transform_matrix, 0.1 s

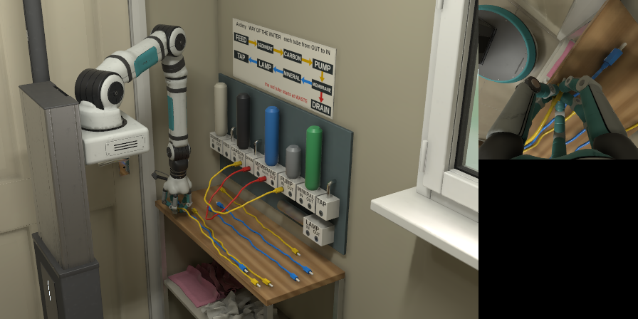R 397 215 831, 0 14 -99, 95 -31 -4, 10, tips 0 -11 141, 16 -5 144, 6 11 143, -6 14 144, -12 -7 144. Base. Camera -578 -1834 1956, 48 79 -38, 85 -52 -1
matrix: 0.317 0.949 0.000 0.397 0.939 -0.313 0.142 0.215 0.134 -0.045 -0.990 0.831; gripper: 0.010; thumb: 0.000 -0.011 0.141; index: 0.016 -0.005 0.144; middle: 0.006 0.011 0.143; ring: -0.006 0.014 0.144; little: -0.012 -0.007 0.144
base: 0.000 0.000 0.000

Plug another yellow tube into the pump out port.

matrix: 0.317 0.948 0.000 0.397 0.939 -0.314 0.139 0.216 0.132 -0.045 -0.990 0.857; gripper: 0.013; thumb: 0.000 0.004 0.132; index: -0.008 0.003 0.127; middle: -0.009 -0.014 0.121; ring: 0.007 -0.015 0.121; little: 0.014 0.010 0.121
